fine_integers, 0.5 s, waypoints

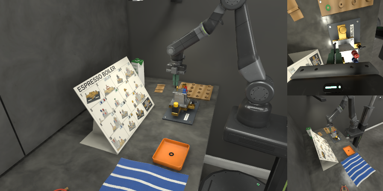R 502 -44 160, 0 1 -100, -100 -3 0, 4. Base. Camera 86 998 664, 47 -75 -46, -86 -51 -4
50198,-4427,16015,-22541,21789,42,423,0,0,0

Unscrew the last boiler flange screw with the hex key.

50126,-4423,15653,-12820,28597,10,0,-16,-10,-1
